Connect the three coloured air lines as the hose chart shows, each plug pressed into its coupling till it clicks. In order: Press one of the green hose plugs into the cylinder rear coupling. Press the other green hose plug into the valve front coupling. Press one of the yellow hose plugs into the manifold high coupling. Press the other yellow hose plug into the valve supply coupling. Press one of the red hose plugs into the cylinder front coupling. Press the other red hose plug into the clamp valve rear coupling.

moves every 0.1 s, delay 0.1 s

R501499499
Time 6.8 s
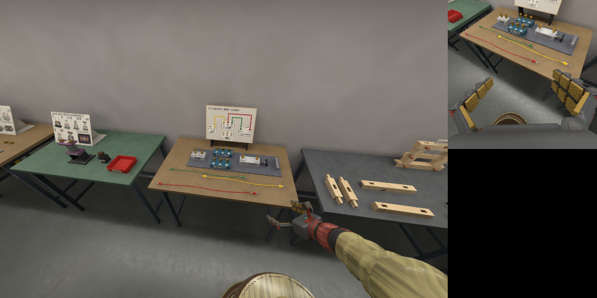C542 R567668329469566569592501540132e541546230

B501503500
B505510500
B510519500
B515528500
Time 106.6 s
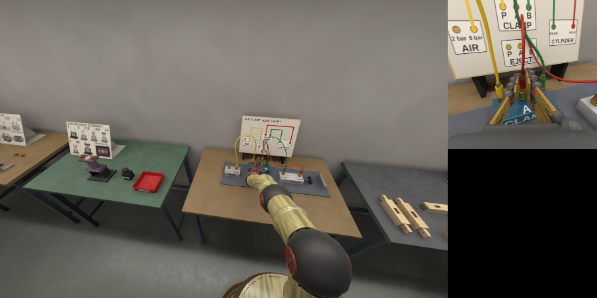C542 R576710453542521589591497458014e548623317

R501511497
R501505497498500501500
R501502497
R501501497499500501500
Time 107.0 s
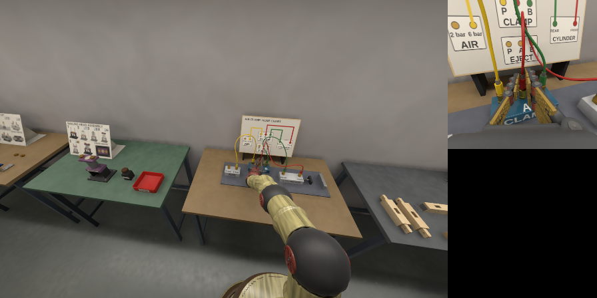C542 R576711452541521589591497458013e548623315

R501500497
hold
R501499497
hold
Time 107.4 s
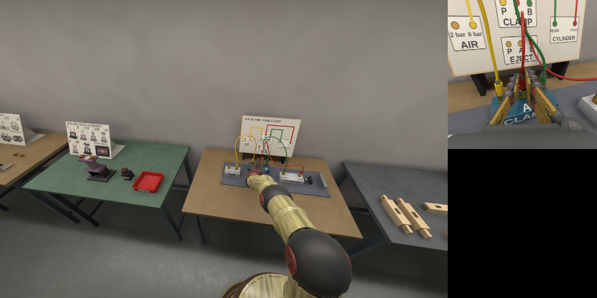C542 R576711451541521589591497459013e548622314

hold
R501503497
R501507497
R501510497498500501500
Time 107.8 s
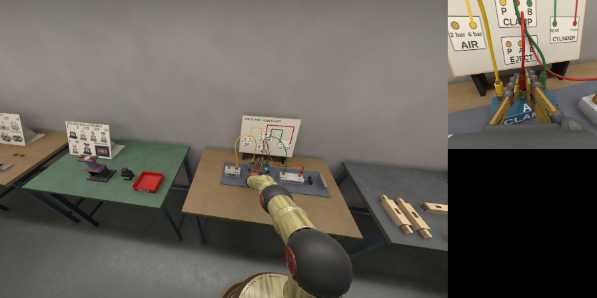C542 R576711451541521589591497459013e548622314

R501513498497500501500
R501514497
R501513497
R501508497
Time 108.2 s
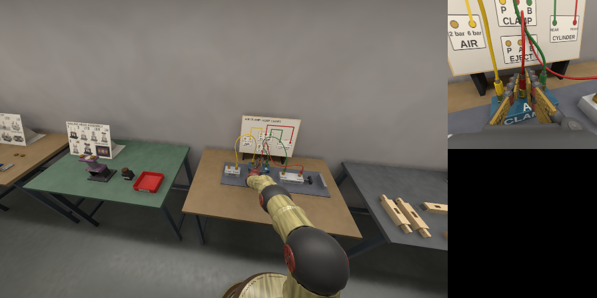C542 R576712452541521589591497458013e548624317

R501503497498500501500
R501501497
R501499497
R501498497
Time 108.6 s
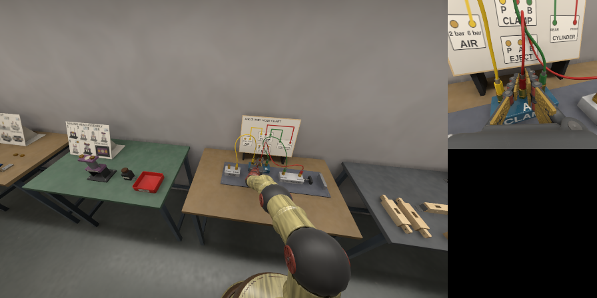C542 R576712451541522588591497458013e548623315

R501497497500499500500
hold
hold
hold
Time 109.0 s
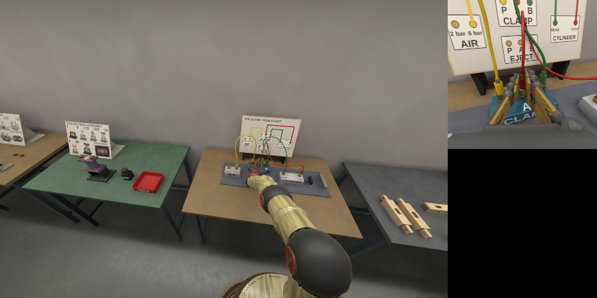C542 R576712450540521589591497459013e548623314

R501497497499501501510
hold
R500497497499500500500
hold
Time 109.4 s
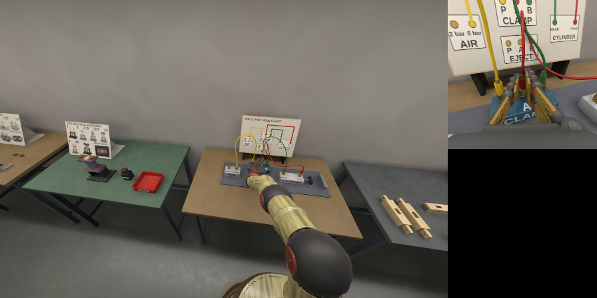C542 R576712450541522589591497459013e548622313

hold
R501497499
hold
hold
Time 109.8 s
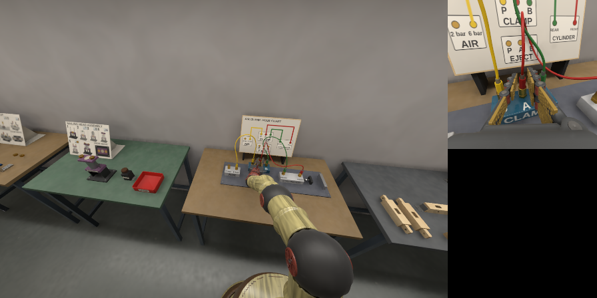C542 R576712450541522589591497459024e548622314

R499497493
R494494481
R489490472500500500516
R487486468499500501500
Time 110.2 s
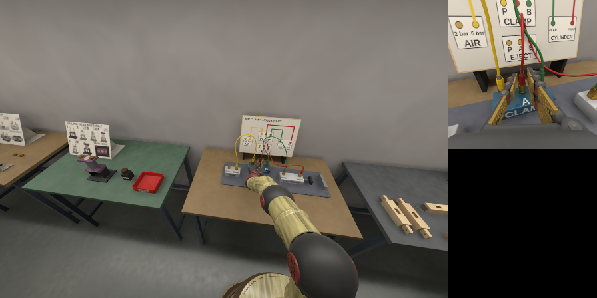C542 R574711445541522589591497459024e547620311

R486482466496500502500
R485476463493501503500
R484470461491501504500
R484468461490501504500
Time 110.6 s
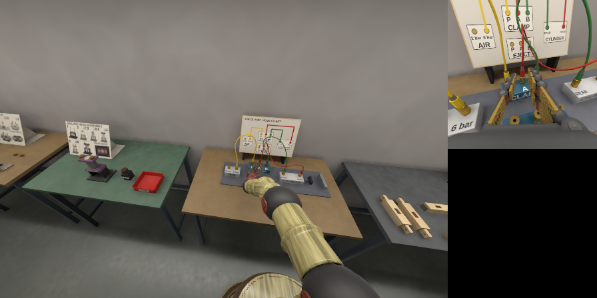C542 R566701428540532586591497459035e544600298

R486472465490501504500
R489477472492500503500
R492484481494500503500
R496490488
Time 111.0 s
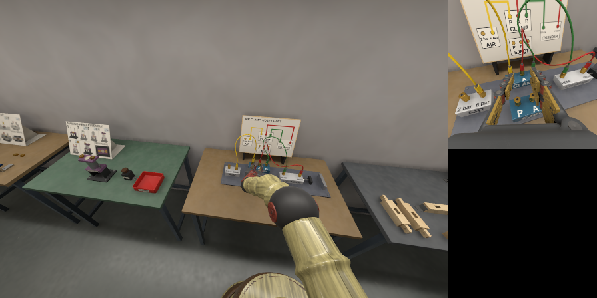C542 R561692417538542582591497459040e543587289

R498493494498501501500
R499497496
R500497498e499495505
R501497498e499498505
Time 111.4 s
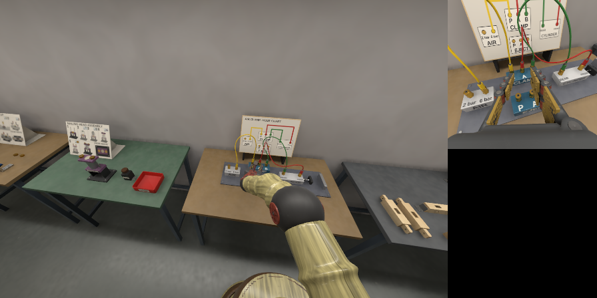C542 R559690415538545581591497459040e542583287

Re500499504
hold
hold
hold
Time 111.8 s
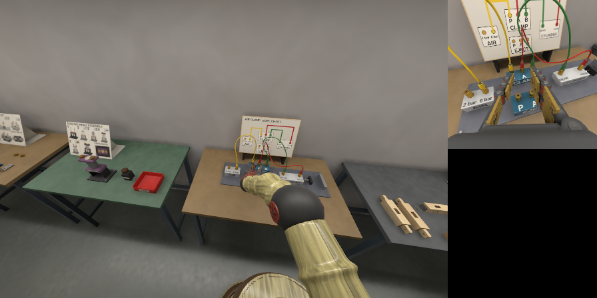C542 R559690415538545581591497459040e542583287

hold
hold
hold
hold
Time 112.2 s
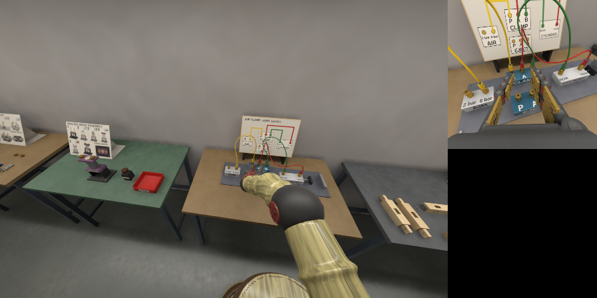C542 R559690415538545581591497459040e542583287

hold
hold
hold
hold
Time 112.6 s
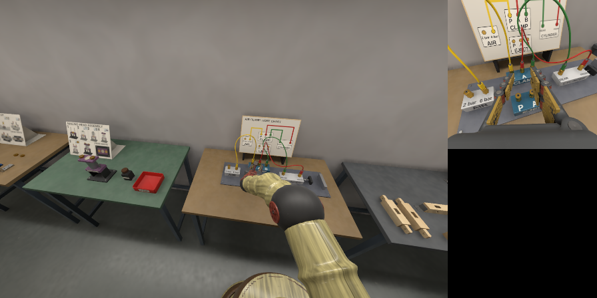C542 R559690415538545581591497459040e542583287

done
